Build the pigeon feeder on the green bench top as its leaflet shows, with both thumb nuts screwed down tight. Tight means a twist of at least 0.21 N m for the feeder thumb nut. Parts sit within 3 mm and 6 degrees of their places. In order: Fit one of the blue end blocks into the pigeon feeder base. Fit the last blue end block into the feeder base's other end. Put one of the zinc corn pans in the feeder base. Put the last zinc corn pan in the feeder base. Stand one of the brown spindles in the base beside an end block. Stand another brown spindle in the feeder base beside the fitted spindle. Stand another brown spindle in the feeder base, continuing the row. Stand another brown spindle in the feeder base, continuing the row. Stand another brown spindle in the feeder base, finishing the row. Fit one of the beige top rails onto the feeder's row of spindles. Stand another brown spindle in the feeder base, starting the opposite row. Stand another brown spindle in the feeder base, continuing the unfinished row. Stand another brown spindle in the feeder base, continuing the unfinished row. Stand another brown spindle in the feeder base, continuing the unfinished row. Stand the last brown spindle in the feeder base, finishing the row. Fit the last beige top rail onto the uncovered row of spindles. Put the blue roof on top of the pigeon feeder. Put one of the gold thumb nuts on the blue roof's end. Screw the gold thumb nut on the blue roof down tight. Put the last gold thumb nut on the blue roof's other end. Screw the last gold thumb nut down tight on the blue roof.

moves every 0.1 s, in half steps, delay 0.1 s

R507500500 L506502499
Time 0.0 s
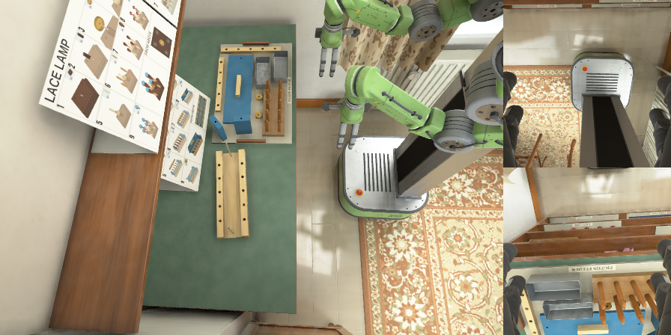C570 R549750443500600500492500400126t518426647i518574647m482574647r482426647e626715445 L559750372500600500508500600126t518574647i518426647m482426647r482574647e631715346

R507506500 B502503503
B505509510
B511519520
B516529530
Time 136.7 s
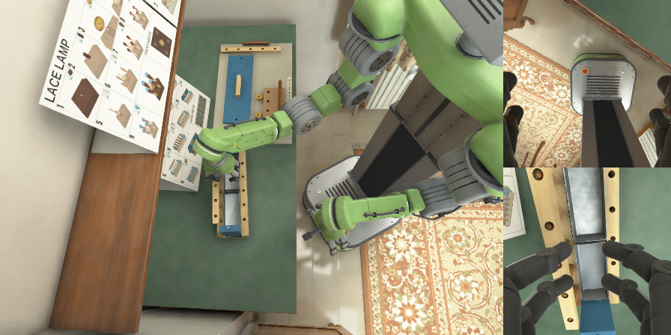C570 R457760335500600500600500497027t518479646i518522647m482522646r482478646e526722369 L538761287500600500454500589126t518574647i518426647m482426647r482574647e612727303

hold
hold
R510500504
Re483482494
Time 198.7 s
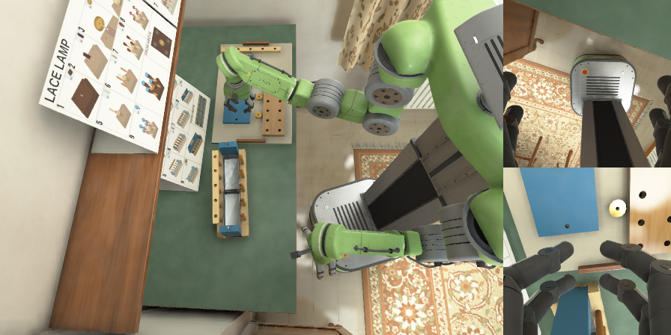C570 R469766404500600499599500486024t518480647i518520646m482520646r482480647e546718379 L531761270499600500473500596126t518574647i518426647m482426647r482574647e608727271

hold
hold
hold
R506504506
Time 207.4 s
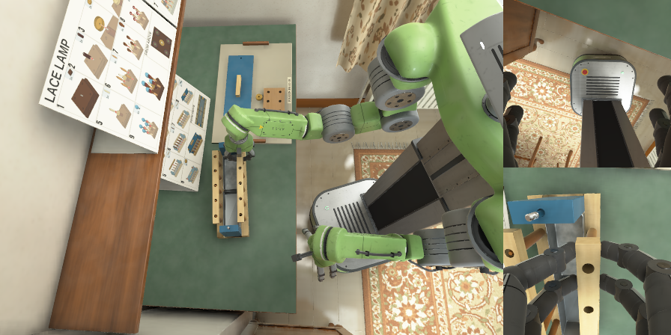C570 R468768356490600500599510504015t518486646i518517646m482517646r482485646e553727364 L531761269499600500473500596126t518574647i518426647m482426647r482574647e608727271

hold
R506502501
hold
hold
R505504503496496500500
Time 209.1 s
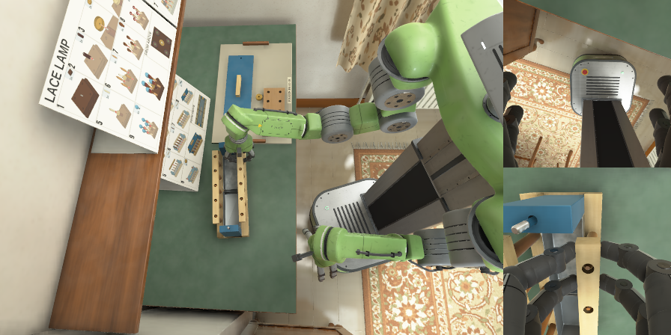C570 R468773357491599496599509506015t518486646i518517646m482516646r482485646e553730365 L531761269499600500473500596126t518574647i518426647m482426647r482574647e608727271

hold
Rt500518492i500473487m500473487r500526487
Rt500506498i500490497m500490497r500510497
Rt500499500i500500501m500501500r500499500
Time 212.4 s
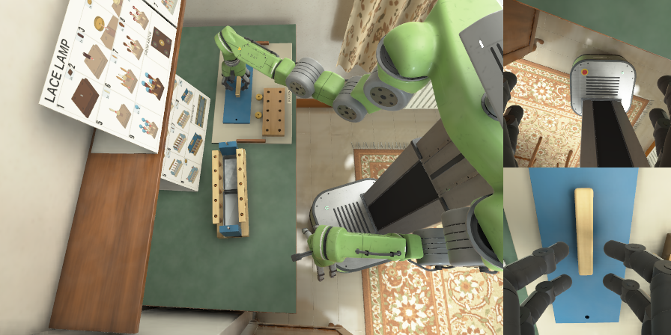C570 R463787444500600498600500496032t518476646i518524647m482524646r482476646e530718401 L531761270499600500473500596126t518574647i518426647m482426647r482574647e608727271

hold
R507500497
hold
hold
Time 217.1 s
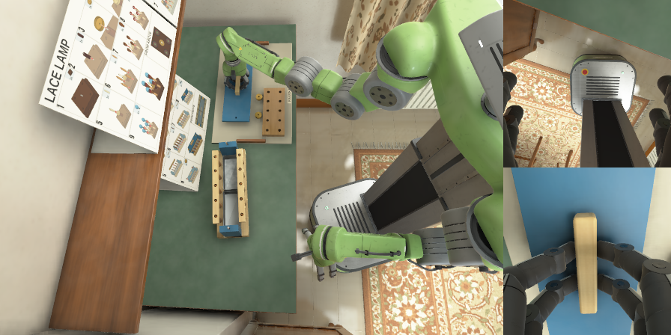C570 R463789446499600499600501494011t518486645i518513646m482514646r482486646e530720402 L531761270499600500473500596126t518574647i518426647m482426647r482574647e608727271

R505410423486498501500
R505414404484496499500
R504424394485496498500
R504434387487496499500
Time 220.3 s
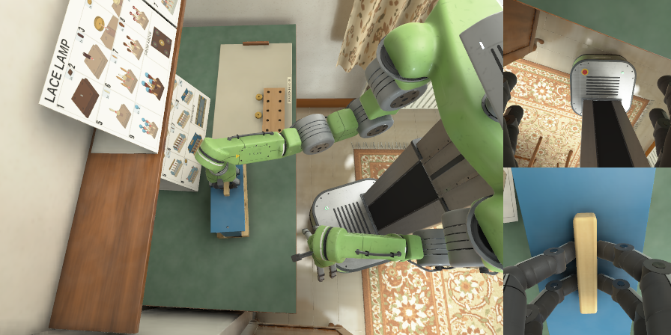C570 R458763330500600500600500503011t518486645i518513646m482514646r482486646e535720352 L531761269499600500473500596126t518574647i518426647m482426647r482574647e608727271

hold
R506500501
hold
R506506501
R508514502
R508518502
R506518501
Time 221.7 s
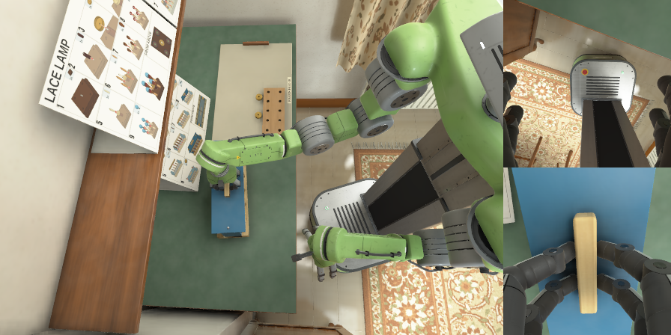C570 R458767329499600500600501503015t518484646i518515646m482515646r482484647e535722352 L531761269499600500473500596126t518574647i518426647m482426647r482574647e608727271

Rt500498500i500501500m500501500r500499500
Rt500498500i500502500m500502500r500498500
Rt500495500i500507500m500506500r500494500
Ri500508500m500507500r500493500
Ri500508500m500507500r500493500
Ri500506500m500506500r500494500
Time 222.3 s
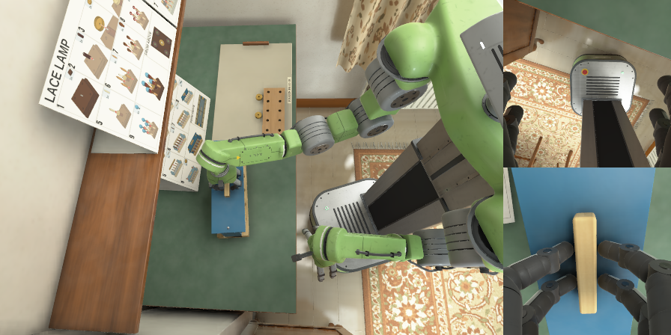C570 R458767329499600500600501503024t518479646i518519646m482519646r482480646e535722352 L531761269499600500473500596126t518574647i518426647m482426647r482574647e608727271

R507492504i500505501m500504501
R507474504i500502500m500502500r500499500
R508454510500504500500i500501500m500501500r500499500
R511442521500508500500t500498500
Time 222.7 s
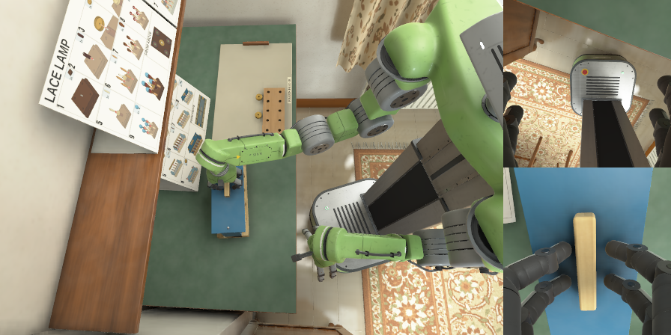C570 R458764330499600500600501503031t518478646i518525646m482525646r482475646e535719352 L531761269499600500473500596126t518574647i518426647m482426647r482574647e608727271

R516448547501520498500t500496500i500501500m500502500r500498500
R522466582501536498500t500496501i500501501
R529490609501548498500
R530508627501556498500
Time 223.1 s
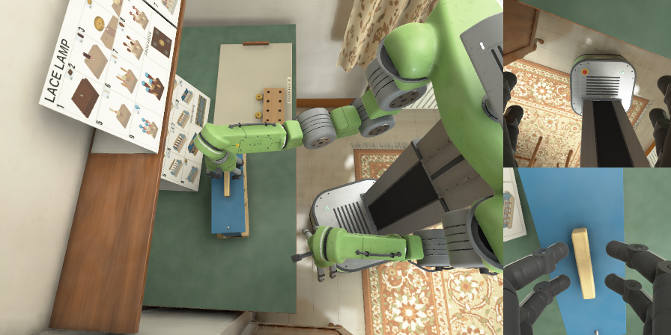C570 R459755338500600500599500489035t518475646i518526646m482526646r482474646e537715356 L531761269499600500473500596126t518574647i518426647m482426647r482574647e608727271

R530522634499560497500
R530532634501562498500
R531540632501562498500
R532544630501562498500
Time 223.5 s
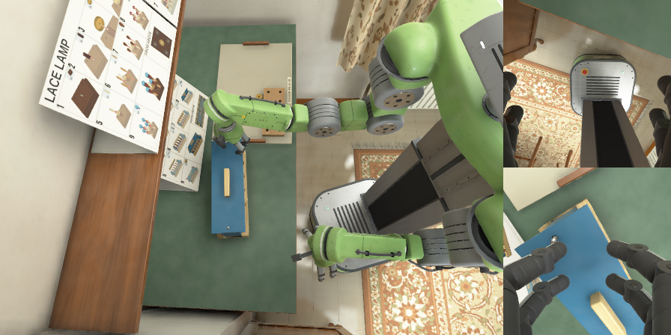C570 R464757364500600499587500450036t518474647i518526647m482527646r482473646e542719366 L531761270499600500473500596126t518574647i518426647m482426647r482574647e608727271

R532548628501562498500
R531554625503562499500
R532558623503560499500
R532560620503560499500
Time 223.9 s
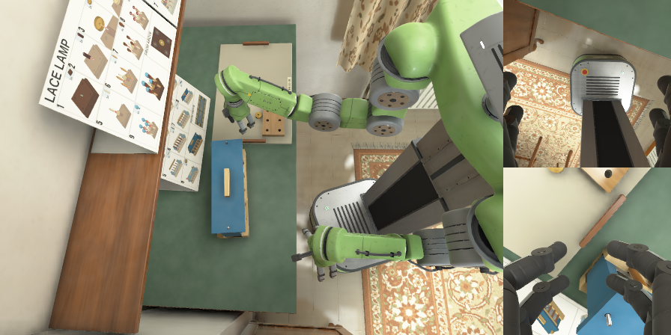C570 R470767390501600499557499418036t518474647i518526647m482527646r482473646e546727374 L531761270499600500473500596126t518574647i518426647m482426647r482574647e608727271

R532562620503562499500
R533562619502562501500
R531560613502560501500
R529556605502556501500
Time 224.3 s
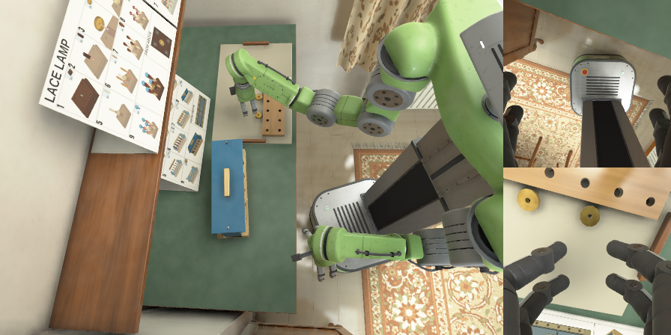C570 R476781418501600499512499401036t518474647i518526647m482527646r482473646e546737385 L531761270499600500473500596126t518574647i518426647m482426647r482574647e608727271

R523544585503546502500
R518532558503532502500
R512518533502518501500
R509506512502508501500
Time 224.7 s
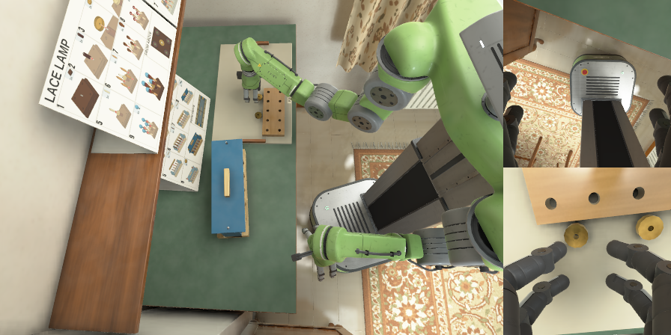C570 R480789433500600499485499401036t518474647i518526647m482527646r482473646e546739390 L531761270499600500473500596126t518574647i518426647m482426647r482574647e608727271

R506500501
hold
hold
hold
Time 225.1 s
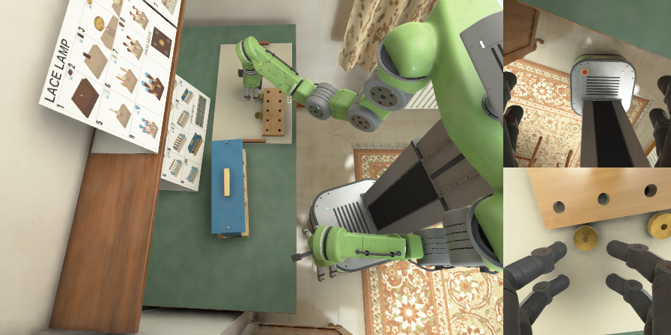C570 R480790435500600500481500402036t518474647i518526647m482527646r482473646e546740391 L531761270499600500473500596126t518574647i518426647m482426647r482574647e608727271

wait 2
R504500498
hold
R506500499
hold
R504500500500502500500
R505504503500516500500
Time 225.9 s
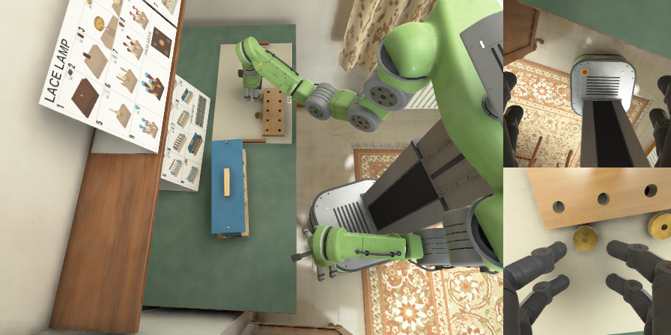C570 R480790435500600500481500402036t518474647i518526647m482527646r482473646e546740391 L531761270499600500473500596126t518574647i518426647m482426647r482574647e608727271

R507510504499530502500
R507522504499534502500
R507534504500530500500
R505536503500520500500
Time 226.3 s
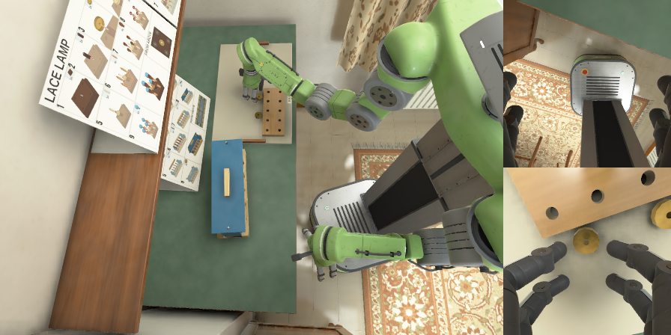C570 R480794436500600500463499407036t518474647i518526647m482527646r482473646e546741391 L531761270499600500473500596126t518574647i518426647m482426647r482574647e608727271

R504530500
R506518499
hold
Rt500504500i500496500m500498501r500502501
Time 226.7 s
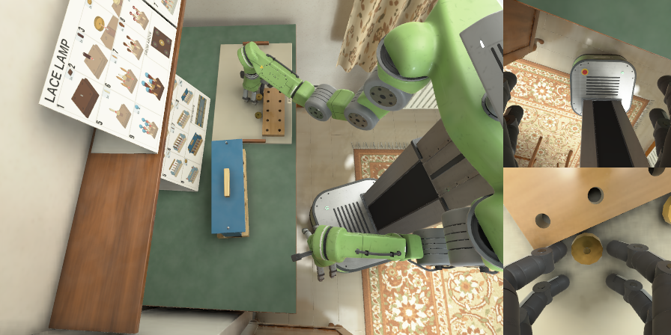C570 R480799436500600500457499410036t518474647i518526647m482527646r482473646e547742391 L531761270499600500473500596126t518574647i518426647m482426647r482574647e608727271

Rt500506500i500494500m500496501r500504501
hold
Rt500506500i500494500m500494500r500506500
R504502498t500506500i500494500m500494500r500506500
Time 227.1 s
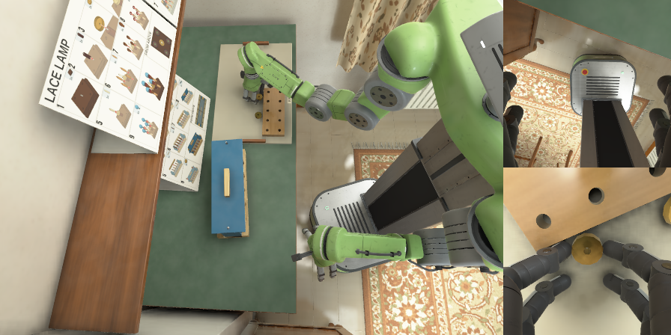C570 R481799436499600500457500410026t518480647i518522647m482523647r482476647e547743391 L531761270499600500473500596126t518574647i518426647m482426647r482574647e608727271

Rt500501499i500499499m500494499r500506499
Rt500501499m500494499r500506499
Rm500494500r500506500
hold
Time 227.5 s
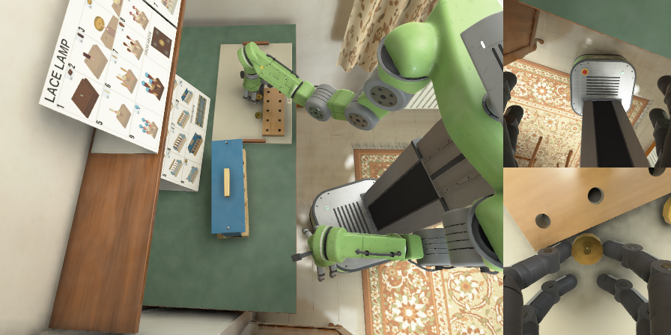C570 R480799436500600500457500410026t518480647i518522647m482515646r482483646e547742391 L531761270499600500473500596126t518574647i518426647m482426647r482574647e608727271

Rm500495500r500505500
Rm500494500r500506500
Ri500499500
Rm500495500r500506500
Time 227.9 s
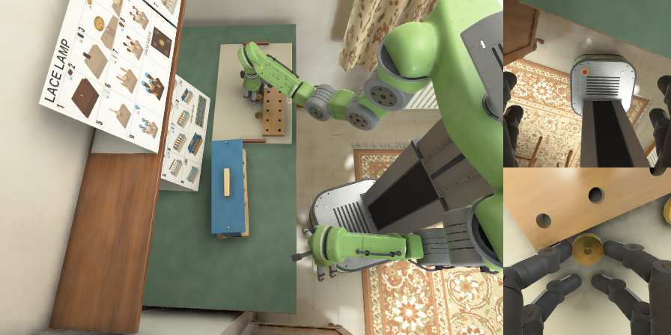C570 R480799436499600500457500410026t518480647i518522647m482510647r482487647e547743391 L531761270499600500473500596126t518574647i518426647m482426647r482574647e608727271

Rm500495500r500506500
Ri500499500r500507499
Rr500507499
Rt500505498i500493498m500494497r500507497
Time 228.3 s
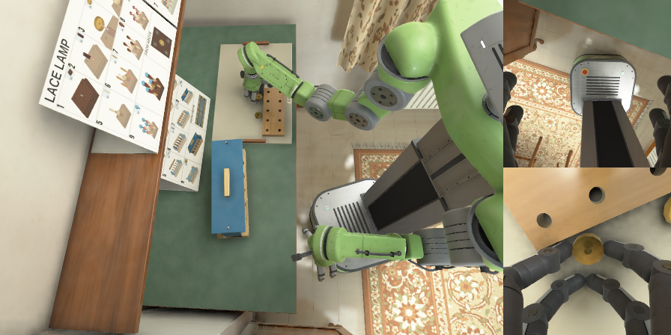C570 R480799436499600500457500410026t518480647i518522647m482505647r482491647e547743391 L531761270499600500473500596126t518574647i518426647m482426647r482574647e608727271

Rt500510497i500486496m500488494r500511495
Rt500513496i500482494m500484491r500515492
Rr500516492
Rt500512496i500483494m500485492r500516492
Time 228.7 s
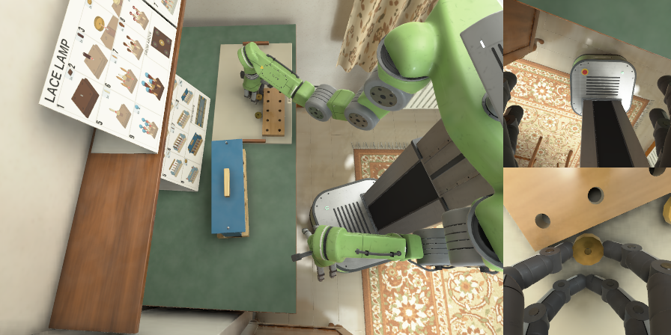C570 R480799436499600500457500410022t518482646i518520646m482504646r482493646e547743391 L531761270499600500473500596126t518574647i518426647m482426647r482574647e608727271

hold
hold
R504488498
R505474496500498500500
R502450489500490500500
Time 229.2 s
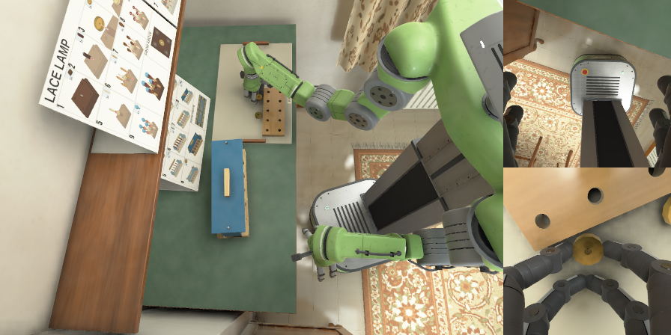C570 R480798436500600500457499410022t518482646i518520646m482504646r482493646e547742391 L531761270499600500473500596126t518574647i518426647m482426647r482574647e608727271

R500434474500478500500
R492422448500456500500
R487424422501434498500
R483430402501416498500
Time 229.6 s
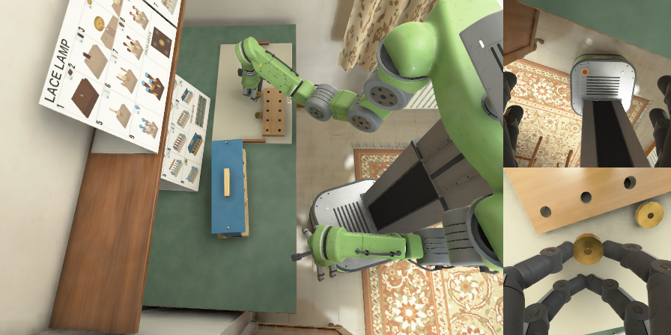C570 R479786431499600500472500404022t518482647i518520646m482504646r482493646e546739389 L531761270499600500473500596126t518574647i518426647m482426647r482574647e608727271

R480438391499406497500
R482446388498402499500
R482452388498402499500
R482458388498402499500
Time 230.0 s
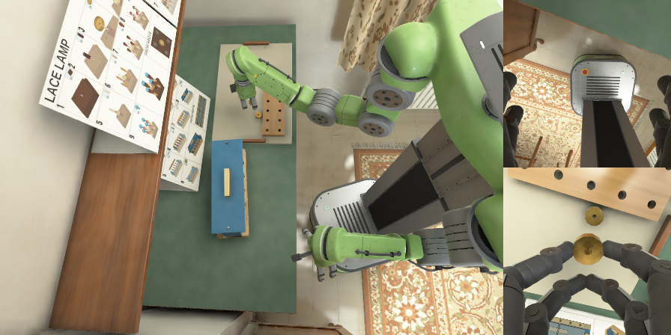C570 R474773410500600501534501406022t518482647i518520646m482504646r482493646e547733381 L531761270499600500473500596126t518574647i518426647m482426647r482574647e608727271

R483460386499402497500
R483462386499402497500
R485464387497404498500
R485468387497404498500
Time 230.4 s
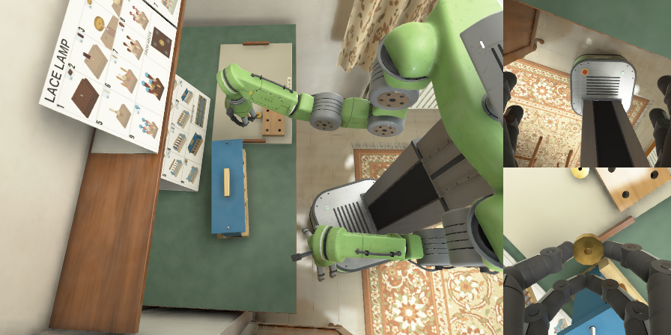C570 R470765388501600501586500449022t518482647i518520646m482504646r482493646e546725373 L531761270499600500473500596126t518574647i518426647m482426647r482574647e608727271

R486474386498404499500
R487476384498404499500
R490480383497404501500
R493480385497404501500
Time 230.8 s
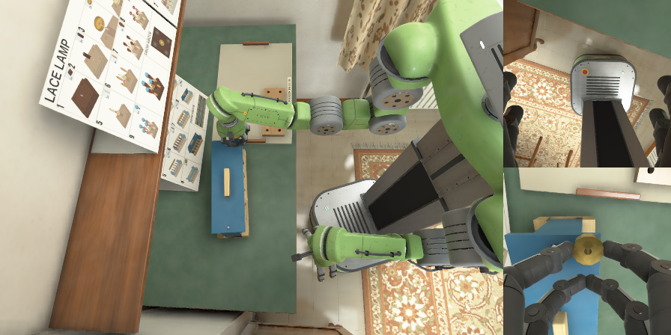C570 R465759361502600501597498523022t518482647i518520646m482504646r482493646e543716363 L531761270499600500473500596126t518574647i518426647m482426647r482574647e608727271

R498484386497404501500
R505486385497404501500
R511492387497404501500
R515496387499404502500e463472446 Le463504499
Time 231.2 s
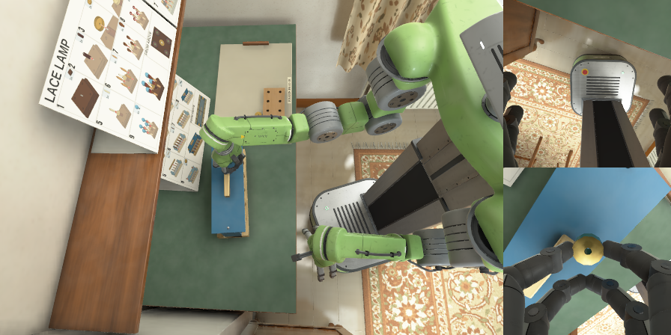C570 R463756340502600501567498574022t518482647i518520646m482504646r482493646e541712357 L531761269499600500473500596126t518574647i518426647m482426647r482574647e608727271

R518502387499404502500
R520510388497406501500
R520518390497406501500
R519522404496414502500
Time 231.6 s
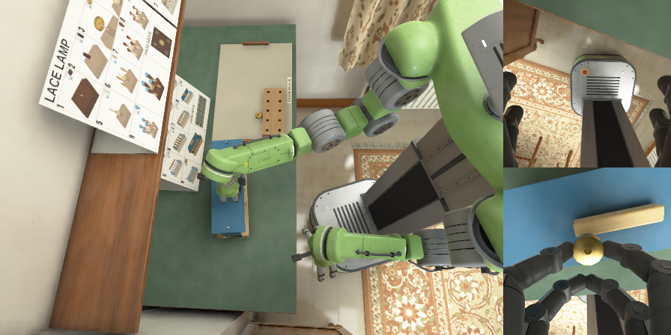C570 R465756317501600502505498600022t518482647i518520646m482504646r482493646e540707347 L531761269499600500473500596126t518574647i518426647m482426647r482574647e608727271

R518526417497426501500e460508450
R515524441497446501500e460512459
R510516464497464501500e462512467
R508508486497482501500e464506478
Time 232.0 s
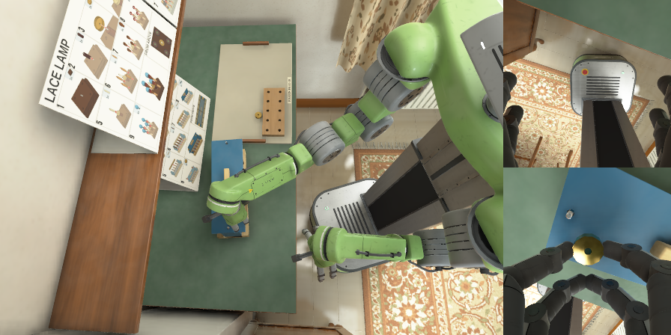C570 R468760297500600501451499587022t518482647i518520646m482504646r482493646e538709339 L531761269499600500473500596126t518574647i518426647m482426647r482574647e608727271

hold
R506500506497500501500
hold
R505502503
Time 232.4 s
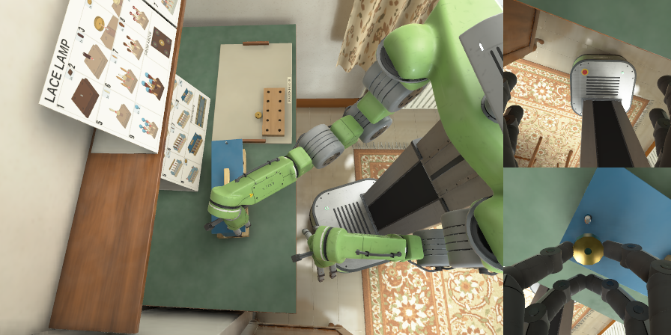C570 R468761296500600500446500584022t518482647i518520646m482504646r482493646e538710338 L531761269499600500473500596126t518574647i518426647m482426647r482574647e608727271

hold
R503502502
R495504497
R485506491
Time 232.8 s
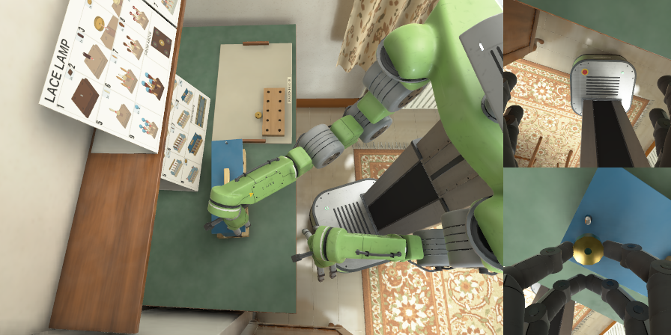C570 R468761296500600500447500585022t518482647i518520646m482504646r482493646e538710338 L531761269499600500473500596126t518574647i518426647m482426647r482574647e608727271

R483508490
R488510493
R497516498
R503518502
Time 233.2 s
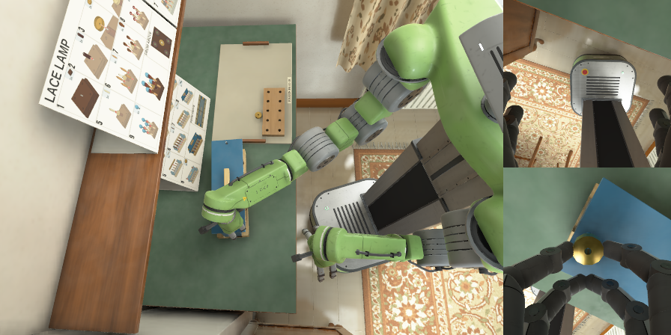C570 R464762293500600500447500585022t518482647i518520646m482504646r482493646e534709336 L531761269499600500473500596126t518574647i518426647m482426647r482574647e608727271

R509518505 L507502504
R509518505
R507514504
hold
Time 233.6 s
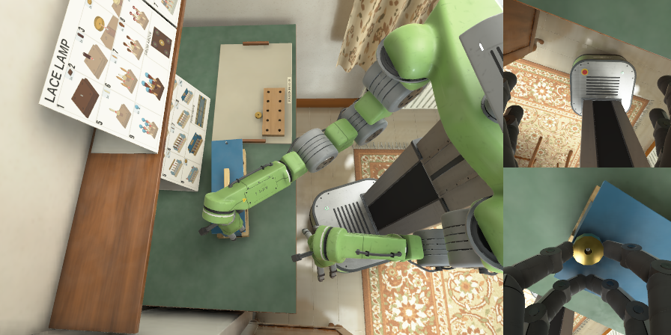C570 R463766293500600500447500585022t518482646i518520646m482504646r482493646e534711336 L531761270499600500473500596126t518574647i518426647m482426647r482574647e608727271

hold
R508506502502520501500t500518492i500474489m500477486r500525486
R507506500502544501500t500524488i500466483m500469479r500532479
R508506495501576498500i500466483
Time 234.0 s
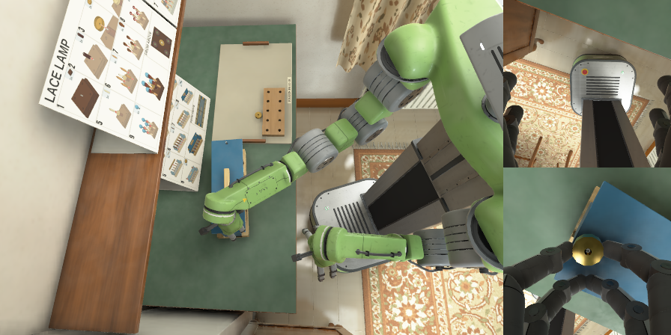C570 R463766293499600500451500587021t518482646i518520646m482504646r482493646e534711336 L531761270499600500473500596126t518574647i518426647m482426647r482574647e608727271

R508504491501600498500t500525488m500468478r500533478
R506504490500612500500
R504504490500614500500
R501504491500614500500
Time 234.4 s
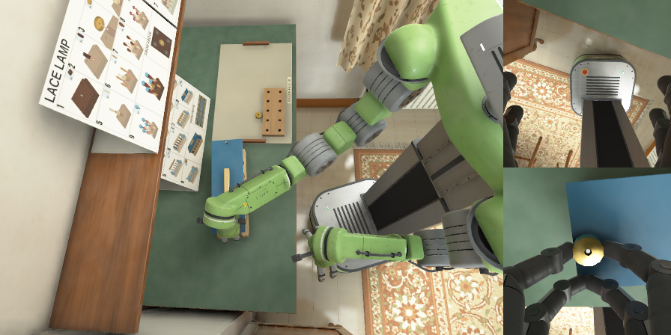C570 R464766290500600500511500599020t518483646i518520646m482503645r482494646e533714334 L531761269499600500473500596126t518574647i518426647m482426647r482574647e608727271

R498504492500616500500
R496504495500616500500
R494504499500614500500
R493504500500614500500
